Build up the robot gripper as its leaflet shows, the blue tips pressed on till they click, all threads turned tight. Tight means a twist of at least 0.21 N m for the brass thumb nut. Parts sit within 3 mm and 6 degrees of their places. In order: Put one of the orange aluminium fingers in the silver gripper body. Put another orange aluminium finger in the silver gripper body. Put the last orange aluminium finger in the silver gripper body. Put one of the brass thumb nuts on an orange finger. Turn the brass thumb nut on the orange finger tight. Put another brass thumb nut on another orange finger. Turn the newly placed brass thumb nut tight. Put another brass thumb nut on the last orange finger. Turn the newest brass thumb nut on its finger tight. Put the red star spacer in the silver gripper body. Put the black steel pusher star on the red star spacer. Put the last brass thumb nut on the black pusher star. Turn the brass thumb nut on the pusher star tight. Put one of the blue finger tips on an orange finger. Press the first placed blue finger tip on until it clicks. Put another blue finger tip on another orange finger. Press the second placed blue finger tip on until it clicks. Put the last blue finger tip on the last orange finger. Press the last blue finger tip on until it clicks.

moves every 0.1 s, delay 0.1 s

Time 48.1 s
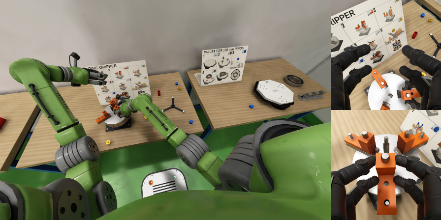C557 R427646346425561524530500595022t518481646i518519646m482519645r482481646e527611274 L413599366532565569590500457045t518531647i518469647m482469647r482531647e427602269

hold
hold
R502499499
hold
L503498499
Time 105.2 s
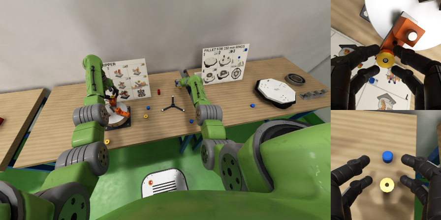C557 R532665432471563572593500538045t518469646i518531646m482531646r482470646e548607311 L407649376500600500430500428015t518516647i518484647m482484646r482516646e429595301

Lt500495500i500504500m500504500r500496500
Lt500497500m500504500
Lt500497499i500506498m500504499r500494498
Lt500490495i500516492m500515493r500484492
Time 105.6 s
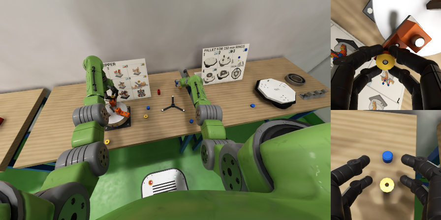C557 R532665432471563572593500538045t518469646i518531646m482531646r482470646e548607311 L407650376500600500438500421006t518511647i518488647m482487647r482512647e429595301

Lt500484491i500523487m500523488r500476487
Lt500488494i500518491m500519491r500480490
L500498498500503500500
L500497498500521500500t499492496m500517492r500483492
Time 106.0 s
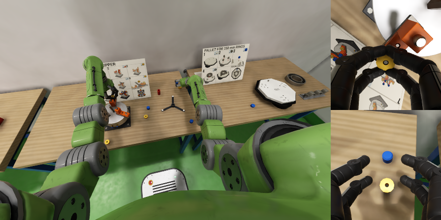C557 R532665432471563572593500538045t518469646i518531646m482531646r482470646e548607311 L407651376500600500438500422000t519504643i518495644m482491645r482506644e429595301

L500497498500540500500t499493497m500516493r500484493
L500498497500550500500i500514493m500514493r500485493
L500498497501552500500t499497499i500513494m500510495r500486494
L500498497501552500500t498500500i500510496m500506497r500489495
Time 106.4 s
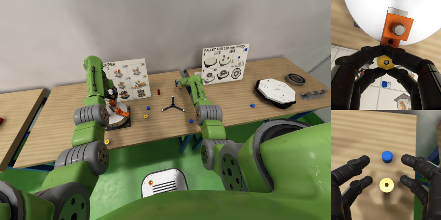C557 R532665432471563572593500538045t518469646i518531646m482531646r482470646e548607311 L407651376500600500405500468000t520501643i518492645m482495644r482508646e429596301

L499498497500549501500t498503501i500508497m500501499r500492497
L499498497500531500500t498504502i500507498m500498501r500495498
L499497497500512500500t498506503i500506498m500496502r500496499
Lt497507503i500505498m500494503r500497499
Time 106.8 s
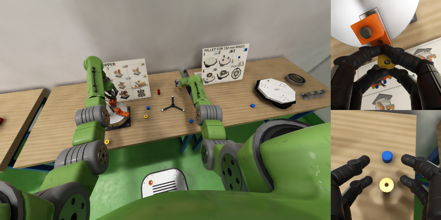C557 R532665432471563572593500538045t518469646i518531646m482531646r482470646e548607311 L407651376500600500403500522000t521500642i518489647m482499642r482509646e429598301

Li500505498m500493503r500497499
Lt498508503r500497499
L498498497500496500500t498510504i500502499m500491503r500500499
L498498497500490500500t498515504i500497499m500487503r500505500
L499497497500488500500t498517504i500494499m500484503r500508500
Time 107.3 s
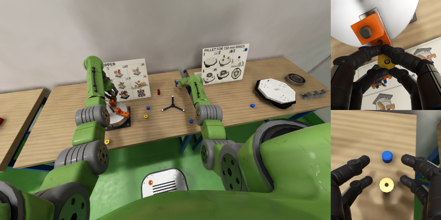C557 R532665432471563572593500538045t518469646i518531646m482531646r482470646e548607311 L407650376500600500402500520000t521500642i518489647m482498643r482510646e429598301

L498497497500488500500t498517504i500494500m500485503r500508501
L499499498t498512502r500506500
L500500498500498500500t499504500m500497500r500503500
Lt499500500r500501500
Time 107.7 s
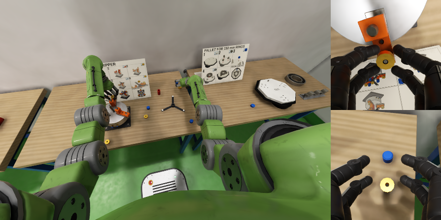C557 R532665432471563572593500538045t518469646i518531646m482531646r482470646e548607312 L406650376500600500400500505020t519519647i518483646m482482647r482518647e429597302

Lt500498500m500501500
Lt500498500r500499500
hold
L500497498500495500500
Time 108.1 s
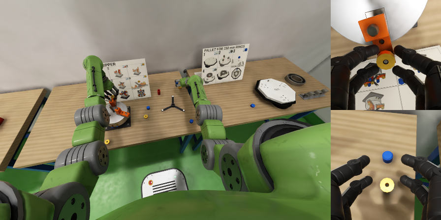C557 R532665432471563572593500538045t518469646i518531646m482531646r482470646e548607311 L406650376500600500400500505020t518519647i518482646m482482647r482519646e429597302

L500495499500487500500
L500495499500478499500
L501497498500469499500
L501499498500463500500
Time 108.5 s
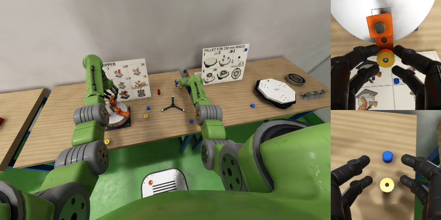C557 R532665432471563572593500538045t518469646i518531646m482531646r482470646e548607311 L407649376500600500401500486020t518518647i518482647m482482647r482518646e429596302

L500499498500461500500
L500498498500461500500
L500499498500461500500
L500501498500465500500t500495500i500505500m500505500r500496500
